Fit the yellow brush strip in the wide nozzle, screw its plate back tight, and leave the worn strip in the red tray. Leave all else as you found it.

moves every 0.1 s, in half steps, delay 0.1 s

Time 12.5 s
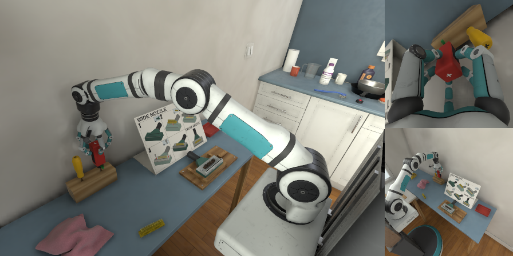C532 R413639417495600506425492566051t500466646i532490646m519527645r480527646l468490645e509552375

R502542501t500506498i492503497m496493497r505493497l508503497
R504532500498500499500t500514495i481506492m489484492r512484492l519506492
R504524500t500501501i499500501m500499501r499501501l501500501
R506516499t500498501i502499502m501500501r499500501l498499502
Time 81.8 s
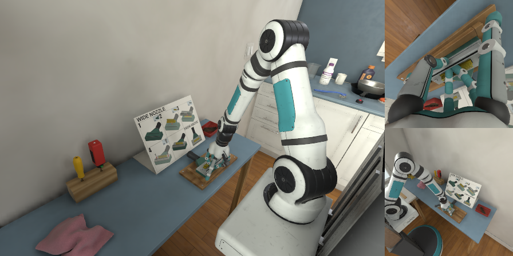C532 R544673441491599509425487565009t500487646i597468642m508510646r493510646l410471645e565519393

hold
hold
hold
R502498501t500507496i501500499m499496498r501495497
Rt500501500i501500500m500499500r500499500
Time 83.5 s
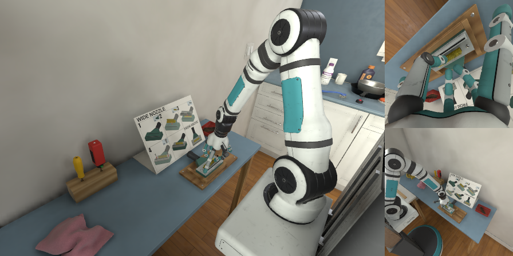C532 R540659440491599510425487565020t500482647i606465636m511514646r489514647l394465635e567512383

R492476497i506498495l495499496
R497490501l497499497
hold
hold
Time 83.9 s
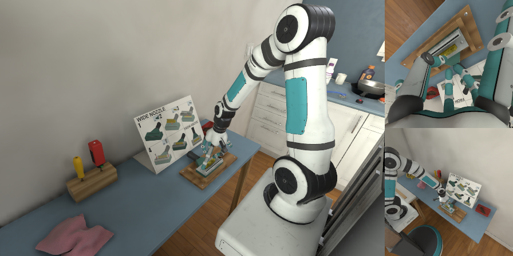C532 R538654439491599510425487565020t500482647i612463630m510514646r489514647l388464630e568510378

Ri501500499
Ri501500499
Rm500501500
Rt500490504i497501502m506509504r494508503l503501503
Rt500468507i489503508m520527507r480527507l512504509
Rt500452506i481506513m534546504r467546504l521507515
Rt500444497i480507511m535548497r465548497l523507514
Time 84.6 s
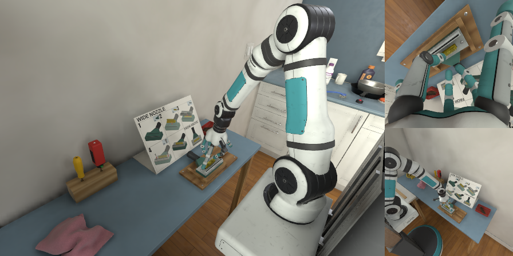C532 R538654440491599510425487565041t500470651i606465635m516523650r484522650l391465632e568510378

Rt500459494m526535493r474536493l517505509
Rt500474493
hold
Rt500495498
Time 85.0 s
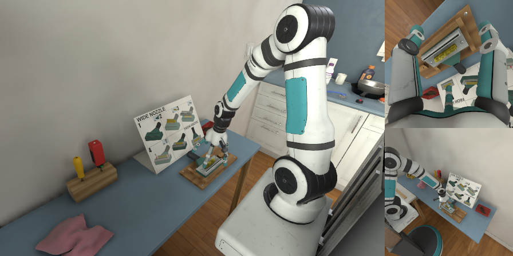C532 R538654440491599510425487565157t500414648i586472647m551570648r449570648l413472646e568510378

hold
R498496499t500506500i498500500m499499500r501499500l503501501
R484482495502500501500t500510500i494502500m497496499r503496499l506502500
R463464491506502502500t500512500i491503500m495494500r505493500l509503500
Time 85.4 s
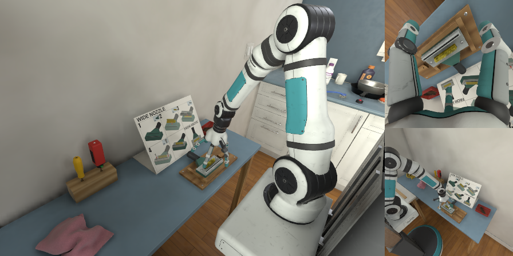C532 R538654439491599510425487565158t500410647i585473646m553572647r447573647l415472646e568510378

R442448486508504503500t500510500i490503500m494493500r506492500l510503500
R425440483507504504500t500507500i490503500m494492500r506492500l510503500
R413442480507502504500t500506500i490503500m494491500r506491500l510503500
R407448478506500506500t500504500i490503500m494491500r506491500l510504500
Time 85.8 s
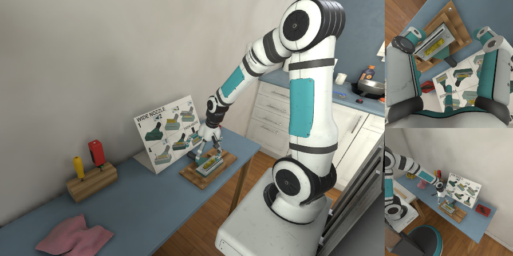C532 R526644437489598514427482566139t500424647i574476647m546564647r454563647l426476647e568507369

R405458474502498508500t500505500i490503500m494491500r506491500l511504500
R402464475501498510500t500506500i489504500m493491500r507491500l511504500
R403468473501498510500t500507500i489504500m493491500r507491500l511503500
R402468475502496508500t500507500i489504500m493491500r507491500l511503500
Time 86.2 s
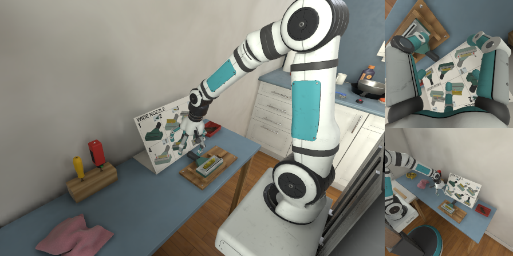C532 R505635432485597517428477565118t500430647i562480647m539553647r461553647l439480647e565506364

R402468475500496507500t500508500i489503500m493491500r507491500l511504500
R400468474499498509500t500508500i489503500m493490500r507491500l511504500
R399470475t500509500i489504500m493490500r507491500l511504500
R401474477500498504500t500509500i489504500m493490500r507490500l511504500
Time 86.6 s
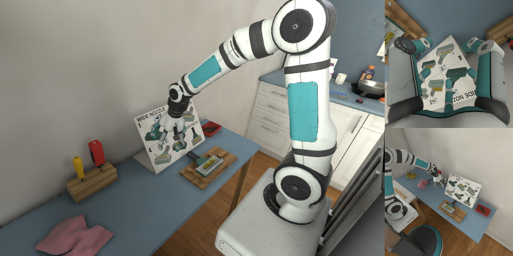C532 R484628426480596518428473564093t500440647i549484647m530542647r470542647l452484647e560507363

R399478480t500510500i495502500m497496500r503495500l505501500
R398480482t500510500i495501500m497496500r503495500l505501500
R397484483t500511500i497501500m498497500
R395486485t500502499i496501499m497496499r503496499l504501499
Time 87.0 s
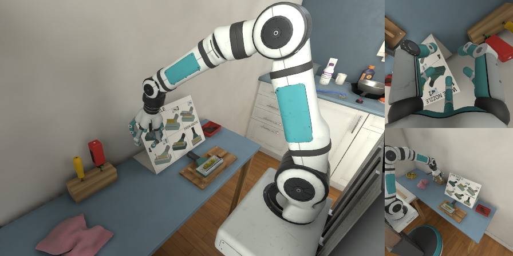C532 R461624422478596517428472563073t500452647i540487647m525534647r475534647l460487647e549511365

R395488485498500499500t500510497i484505495m490487495r510487495l515505495
R396490488t500503500i499500500m500499500r501500500l500501500
R396490488499500497500t500503499i497501499m498497499r502497499l503501499
R398492489499500497500t500500501i507498502m505506502r495506502l493498502
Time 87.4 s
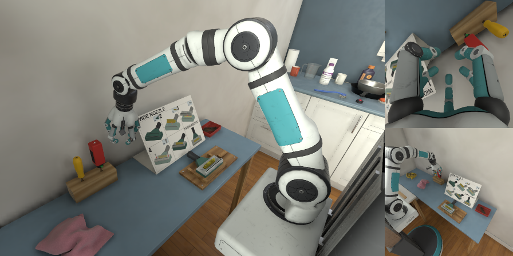C532 R438622419480596517427474563052t500461645i530490644m518526644r482526645l470490644e535519367

R413498491498500496500m503504501
R429508495497500498500
R448516500497500498500
R465520503497500498500
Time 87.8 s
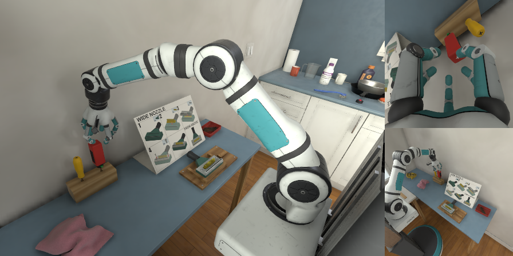C532 R419622416483597515427477564061t500461646i536488646m523531646r477531646l464488646e521532370

R483514504
R496506502
hold
hold
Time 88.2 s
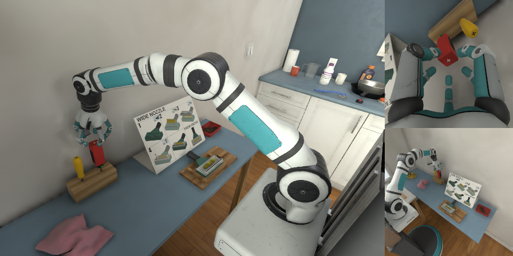C532 R413625417484598513426479564062t500461646i536488646m523531646r477531646l463488646e516539371

hold
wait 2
R504496500
hold
hold
